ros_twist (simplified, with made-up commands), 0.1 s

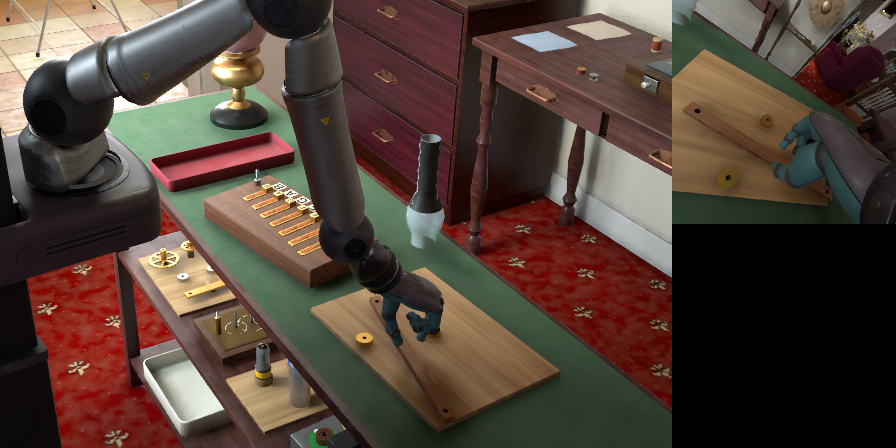R 452 -265 52, 0 0 -100, 96 -27 0, 12, tips 14 28 124, 15 66 125, 6 43 74, -10 40 66, -22 39 59. Base. Camera -311 -1161 940, 49 71 -51, 83 -56 2

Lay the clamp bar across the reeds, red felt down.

twist: {linear: {x: 0.000, y: 0.000, z: -0.067}, angular: {x: 0.00, y: 0.01, z: -0.09}}
gripper: {position: 0.011}
thumb: {thumb_x: 0.000, thumb_y: 0.000, thumb_z: 0.000}
index: {index_x: 0.000, index_y: 0.000, index_z: 0.000}
middle: {middle_x: 0.000, middle_y: 0.000, middle_z: 0.000}
ring: {ring_x: 0.000, ring_y: 0.000, ring_z: 0.000}
little: {little_x: 0.000, little_y: 0.000, little_z: 0.000}
cmd_vel: {linear: {x: 0.000, y: 0.000}, angular: {z: 0.00}}
